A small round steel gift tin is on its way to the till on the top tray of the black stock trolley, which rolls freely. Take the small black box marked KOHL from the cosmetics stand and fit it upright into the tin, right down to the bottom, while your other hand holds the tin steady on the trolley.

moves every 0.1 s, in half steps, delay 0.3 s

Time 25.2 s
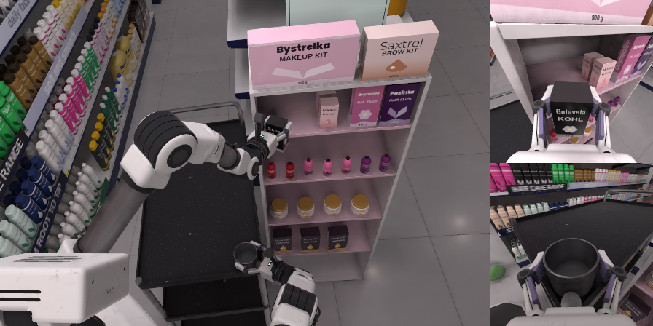C550 R470807402418517554555500583080e506733328 L503711450554518582584500445053e448632374

L448600422500542500500
L446600421500540500500
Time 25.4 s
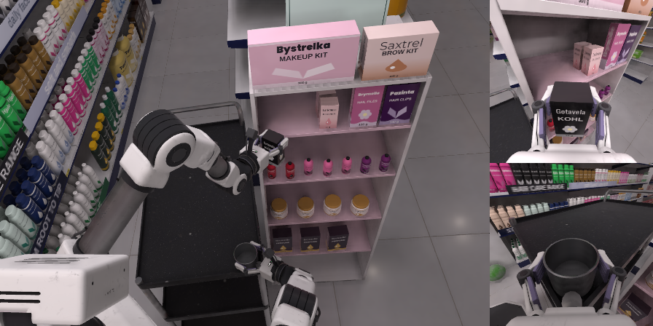C550 R470807402418517554555500583080e506732328 L499717444561518577578500437053e447636380

L446598421500540498500
L446598419500542498500
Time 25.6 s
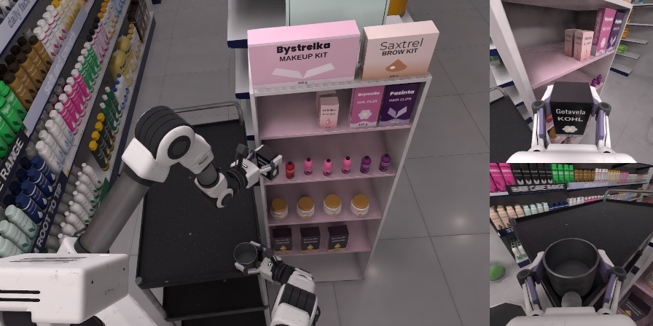C550 R470807402418517554555500583080e506732328 L493730435573519565566501425053e444642389

L444598419500542500500
L442594419500540500500
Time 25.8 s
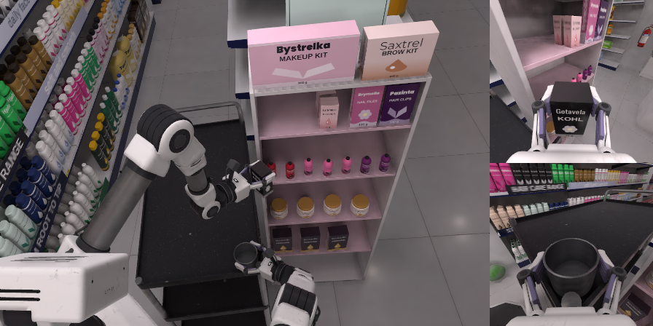C550 R470807402418517554555500583080e507732328 L489737429579519558559500419053e441650399

L442594417500540500500
L446590421500538500500
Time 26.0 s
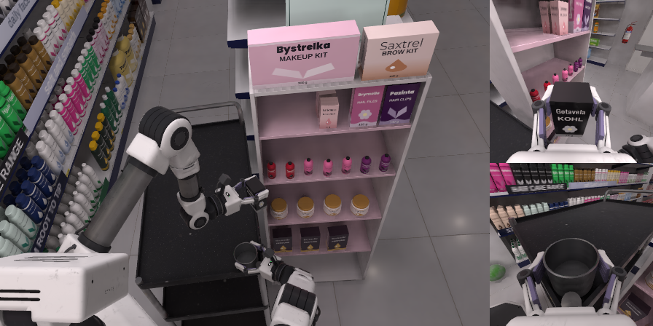C550 R470807402418517554555500583080e507732328 L484746422586518547548500412053e435661408

L452588428500536500500
L471578449500526500500
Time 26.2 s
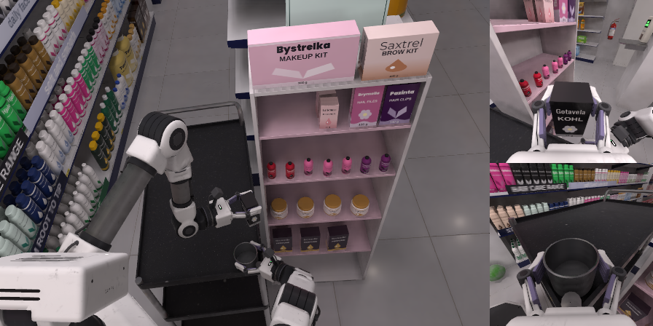C550 R470807402418517554555500583080e507732328 L477758412593519533533500406053e430672415

L491566470500516500500
L507548486500508502500
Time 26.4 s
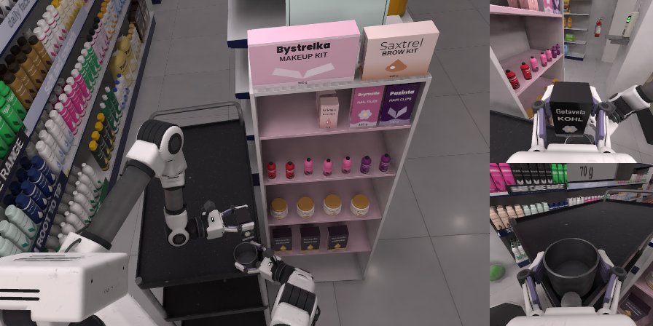C550 R470807402418517554555500583080e507732328 L474764407595518524525500403053e425683419

L512534493
L508518496
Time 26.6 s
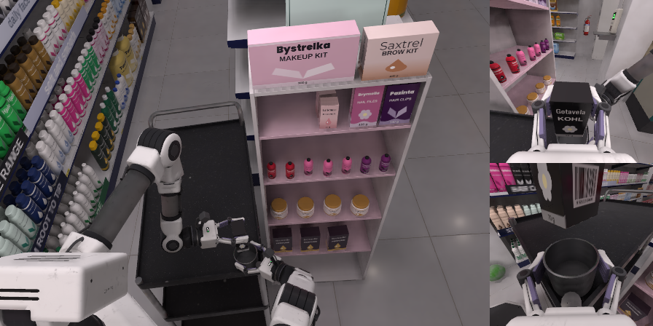C550 R470807402418517554555500583080e507732328 L471773402597518515516500401053e426690419

L502508498
hold
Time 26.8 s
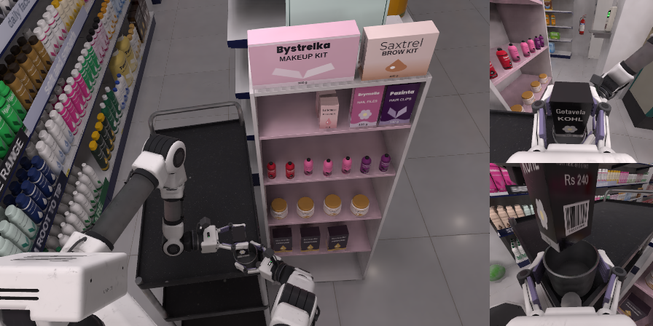C550 R470807402418517554555500583080e507732328 L472776402597518514514500401053e428693418

hold
hold
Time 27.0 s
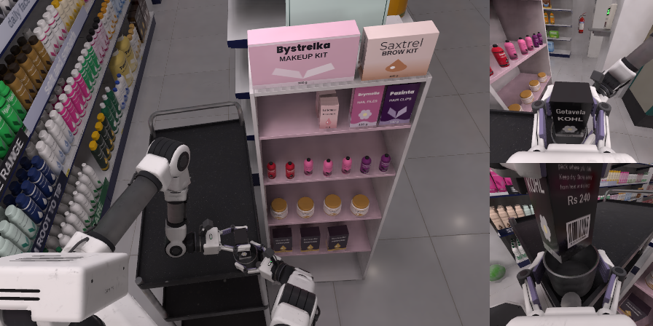C550 R470807402418517554555500583080e506732328 L473778402597519514514500401053e429694418

hold
hold
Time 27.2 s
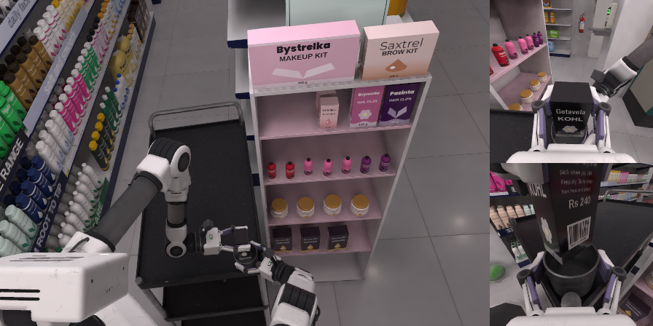C550 R470807402418517554555500583080e507732328 L473778402597519514515500401053e429694418

hold
L502498498
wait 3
L504504498
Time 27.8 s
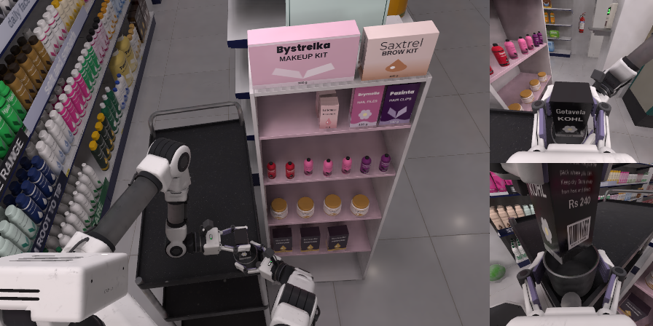C550 R470807402418517554555500583080e507733328 L473778402597519514514500401053e429694418

L506512498
L504518498
L502522496
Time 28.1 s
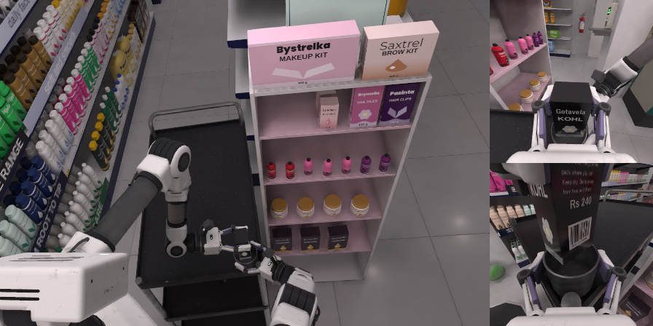C550 R470807402418517554555500583080e507733328 L473779402597519514515500401053e429694418

L500530498
L500538496
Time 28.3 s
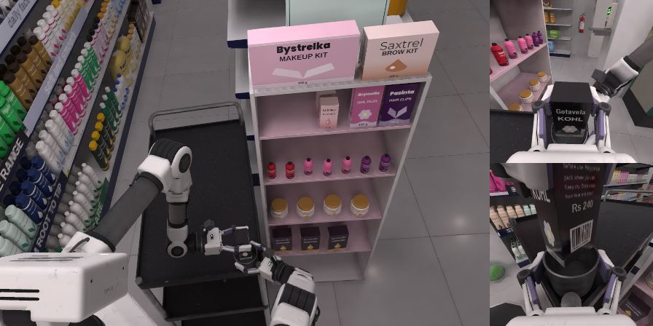C550 R470807402418517554555500583080e506732328 L474781402597519514514500401053e431696417

L500542498
L500542496
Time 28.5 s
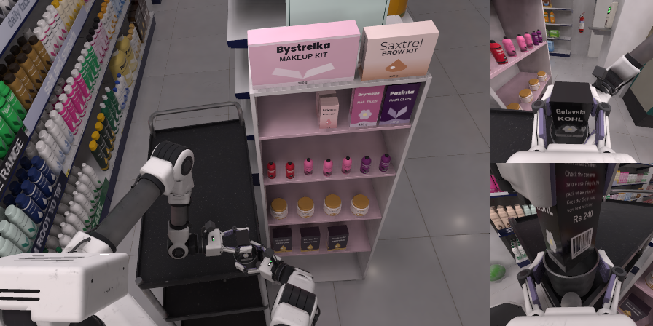C550 R470807402418517554555500583080e506732328 L474782402597519514514500401053e432699416

L498536496
L498528496
